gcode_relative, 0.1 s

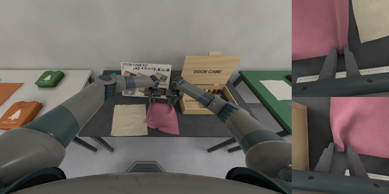R 641 -221 17, 0 -1 -100, 5 100 -1, 33. L 656 -54 14, 0 0 -100, 9 100 0, 18. Base. Head 0 52. Camera 131 -1 771, 61 0 -79, 0 -100 0

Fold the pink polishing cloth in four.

T2 G91 G1 X0.0 Y-0.4 Z0.0 A0.0 B0.0 C0.0 S16.5
